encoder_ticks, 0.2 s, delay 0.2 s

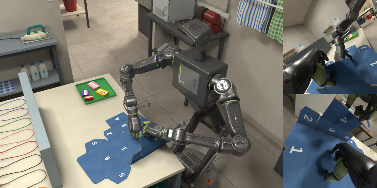R joints 61 38 -81 104 69 -50 -5, 436 -44 10, 0 0 -100, 37 93 0, 41, tips 15 8 117, 15 85 118, 6 43 75, -10 40 66, -22 39 59. L joints 47 53 -57 111 105 -32 -41, 448 66 132, 18 -51 -84, -29 79 -54, 27, tips 16 -18 107, 16 -76 108, 6 -44 74, -10 -40 66, -22 -39 60. Torso joints 457. Base. Camera 1084 893 1180, -47 -65 -60, -81 59 0
2743,2485,1128,3230,2833,1482,1989,41,15,8,117,15,85,118,6,43,75,-10,40,66,-22,39,59,2577,2656,1395,3314,3237,1683,1583,27,16,-18,107,16,-76,108,6,-44,74,-10,-40,66,-22,-39,60,457,0,0,2048

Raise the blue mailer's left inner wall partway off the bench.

2731,2482,1122,3218,2830,1493,1982,40,17,11,120,14,92,123,6,43,75,-10,40,67,-21,39,59,2523,2742,1482,3294,3404,1619,1430,27,16,-17,106,16,-76,108,6,-43,74,-10,-40,66,-21,-39,60,457,0,0,2048
